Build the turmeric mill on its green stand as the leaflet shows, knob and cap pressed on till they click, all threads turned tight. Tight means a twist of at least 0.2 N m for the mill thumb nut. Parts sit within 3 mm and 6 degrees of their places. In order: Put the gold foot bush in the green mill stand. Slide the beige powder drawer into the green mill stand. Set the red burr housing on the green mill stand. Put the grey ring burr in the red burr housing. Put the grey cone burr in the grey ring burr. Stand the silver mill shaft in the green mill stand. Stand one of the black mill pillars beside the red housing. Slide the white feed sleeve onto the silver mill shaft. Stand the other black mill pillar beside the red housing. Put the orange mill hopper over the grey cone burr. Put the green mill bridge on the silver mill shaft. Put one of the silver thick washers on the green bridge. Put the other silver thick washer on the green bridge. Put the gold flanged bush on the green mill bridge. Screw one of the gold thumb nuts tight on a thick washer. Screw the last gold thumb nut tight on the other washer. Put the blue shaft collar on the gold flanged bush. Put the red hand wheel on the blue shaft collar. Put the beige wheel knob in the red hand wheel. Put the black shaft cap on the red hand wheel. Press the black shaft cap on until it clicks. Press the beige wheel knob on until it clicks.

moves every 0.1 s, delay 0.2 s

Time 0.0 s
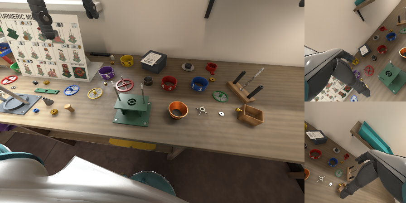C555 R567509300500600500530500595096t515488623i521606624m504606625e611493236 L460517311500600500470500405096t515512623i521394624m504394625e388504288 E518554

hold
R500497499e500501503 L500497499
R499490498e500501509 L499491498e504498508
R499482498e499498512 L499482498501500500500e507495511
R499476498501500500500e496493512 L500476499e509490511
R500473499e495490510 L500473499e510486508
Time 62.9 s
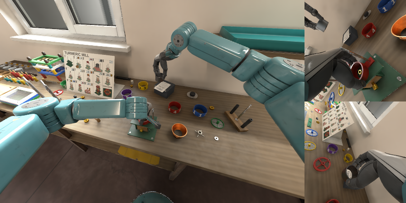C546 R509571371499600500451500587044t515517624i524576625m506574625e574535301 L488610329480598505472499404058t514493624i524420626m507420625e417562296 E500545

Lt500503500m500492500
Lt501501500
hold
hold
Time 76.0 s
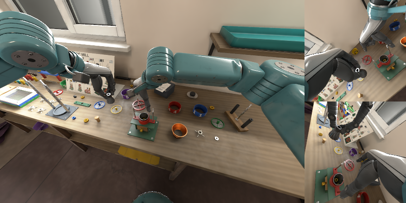C546 R488578329501600499451502587072t515488623i516606624m506543575e573537302 L457562322500600500469500405008t515465624i524441625m507442625e383538278 E500545

R537500502499514503500t499512500i499489500 L500500500
R544501502499517503500t500511500i500490500
R548501502499518503500t500513500i500488500
R550501502499519503500t500515500i500488500e539501483
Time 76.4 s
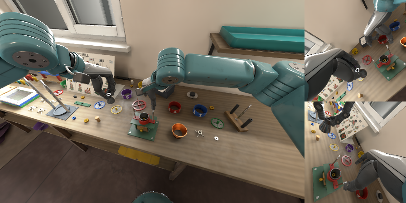C546 R500579330497600497465502594047t515506624i515592625m506543575e585538299 L457563322500600500469500405008t515465624i524441625m507442625e383539278 E500545

R550501502499519504500i500489500e537500481
R550501502500519504500t500509500i500488500
R550501502500519503500t500507500i500488500
R550500502500519503500t500499500i500497500
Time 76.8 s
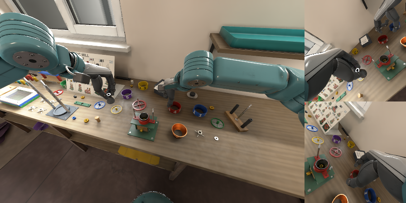C546 R520579331491600498492501600025t515521625i515578626m506543575e601539291 L457563322500600500469500405008t515465624i524441625m507442625e383539278 E500545

R550500502500519504500t501505499i501493499m500500498
R550501502501519504500t500502500i500496500m500501500
R550501502501519503500t500503499i500495499e528500471
R550501501501519503500t500500501i499500500m500500501e524498471
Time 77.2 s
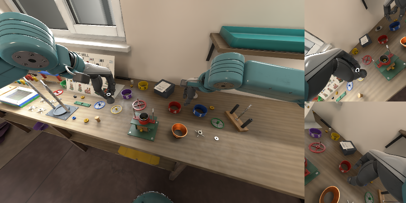C546 R539579332486599501516501599018t515524624i515570625m507543574e611540283 L457563322500600500469500405008t515465624i524441625m507442625e383539278 E500545

R550501502502519503500t500502500i500498500e523499470
R550502501502519503500t501506499i501495499m500500498
R549501501502519503500t500502500i500499500m499500500
R549501501502519503500t500499500i500501500
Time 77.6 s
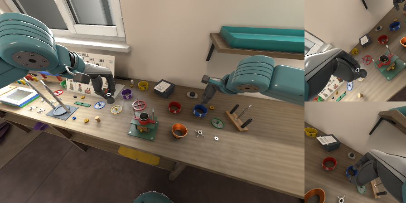C546 R562580333482598508545501589013t515527625i515566625m507543574e624540267 L457563322500600500469500405008t515465624i524441625m507442625e383539278 E500545

R549501502503519503500i499503501m500500501
R550502502503519502500
R549502501503519502500
R549503501503519502500
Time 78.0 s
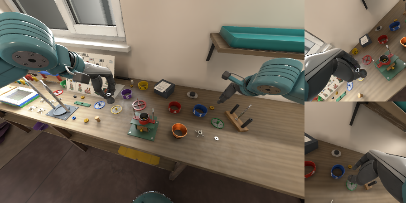C546 R582580334480596517568501574012t515528624i515566625m506544574e630541256 L457563322500600500469500405008t515465624i524441625m507442625e383539278 E500545

R549503501503519502500
R548504501503519502500
R547505501504519501500
R543505501504517500500
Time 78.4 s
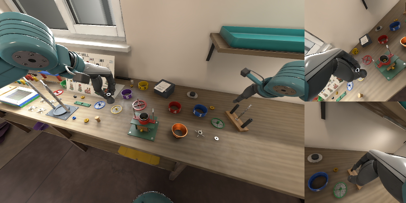C546 R603581335483595526585501553013t515528624i515566626m506544574e632541248 L457563322500600500469500405008t515465624i524441625m507442625e383539278 E500545

R536506501503515500500
R528506501502512501500
R520508500502509501500
R512506500501505500500
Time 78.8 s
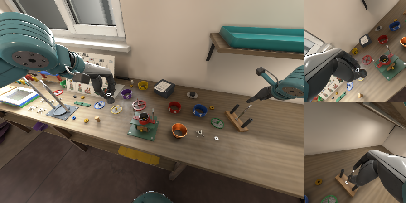C546 R618583336488594533594500534013t515527624i515566626m506544574e633542245 L457563322500600500469500405008t515465624i524441625m507442625e383539278 E500545

hold
R500501501
hold
hold
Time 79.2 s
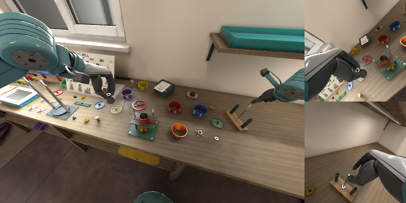C546 R624585336490593536597500525013t515527624i515566626m506544574e633542244 L457563322500600500469500405008t515465624i524441625m507442625e383539278 E500545

hold
R499509502501501500500
R498518504
R499527503
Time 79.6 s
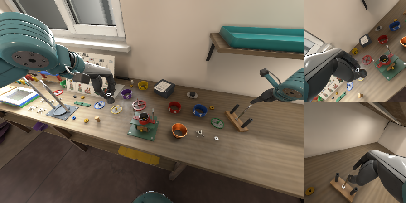C546 R624587336491593536597500525013t515527624i515566626m506544574e633542245 L457563322500600500469500405008t515465624i524441625m507442625e383539278 E500545

R500531501e499502504
R500533500
R500532501
R500532500
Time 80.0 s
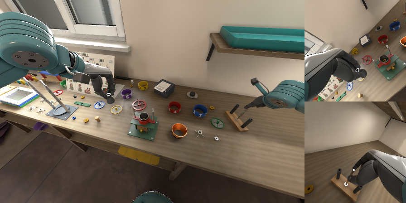C546 R624597337491593536597500525013t515527624i515566626m506544574e633544246 L457563322500600500469500405008t515465624i524441625m507442625e383539278 E500545

R500528500
R500521500
R500514500
R500508500
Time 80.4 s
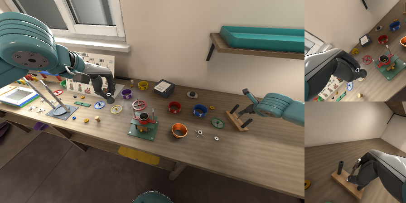C546 R624610337491593536597500525013t515527624i515566626m506544574e632547249 L457563322500600500469500405008t515465624i524441625m507442625e383539278 E500545

hold
hold
Rt500503500i500496500
Rt500505500i500494500
Rt500505500
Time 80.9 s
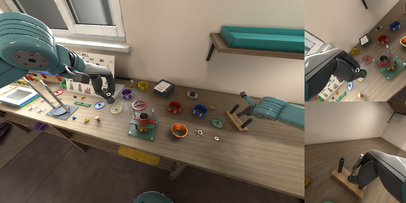C546 R624612337491593537597500525013t515527624i515566626m506544574e632547249 L457563322500600500469500405008t515465624i524441625m507442625e383539278 E500545

Rt500505500i501494500
Rt500504500i501494500
Rt500504500i501494500 Lt502493498i499505498
Rt500504500i501494500
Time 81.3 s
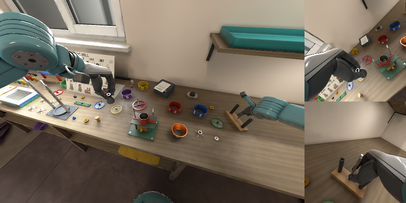C546 R624612337491593536597500525004t515533624i516560626m506544574e632547249 L457563322500600500469500405008t515465624i524441625m507442625e383539278 E500545

Rt500504500i501494499
Rt500501500i500496499
Rt500505498i501494497m500500498
R500500500m500500497
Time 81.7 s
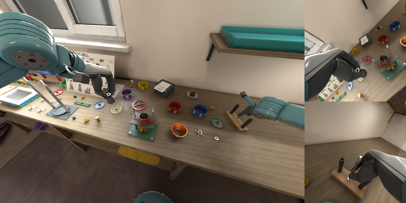C546 R624612337491593537597500525000t515536625i516555626m506544574e632547249 L457563322500600500469500405008t515465624i524441625m507442625e383539278 E500545

Rt500507498i501493498m500500497
Rm500500497
Rm500500497
Rm500500497
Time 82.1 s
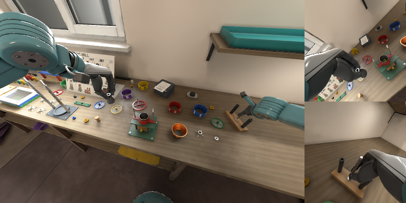C546 R624612337491593536597500525000t515536624i516555626m506544571e632547249 L457563322500600500469500405008t516465624i524441625m507442625e383539278 E500545

hold
R500495500t501506498m500500497
R500485500
R500476500
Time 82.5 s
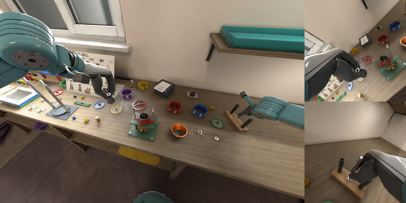C546 R624612337491593536597500525000t515536624i516554626m507544568e632547249 L457563322500600500469500405008t516465624i524441625m507442625e383539278 E500545

R498472500500499500500
R492474501500497500500
R482479504500494500500
R471483507500491500500 Lt500493498
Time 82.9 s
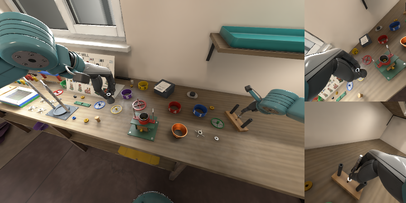C546 R623603337491593536597500526000t515536624i516554626m507544566e632545247 L457563322500600500469500405008t516465624i524441625m507442625e383539278 E500545

R460484510500488500500
R453484511500487500500
R449484512500486500500e493498521
R447484513500485500500
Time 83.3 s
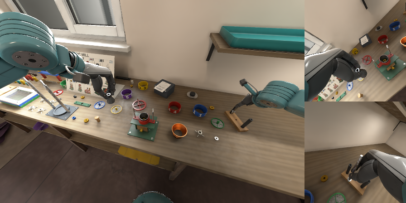C546 R610595340486593535592500539000t515536624i516554626m507544566e632545250 L457563322500600500469500405008t515465624i524441625m507442625e383539278 E500545

R446484513500485500500
R446485511500485500500
R446485509500485501500
R446485507500485501500e484496527
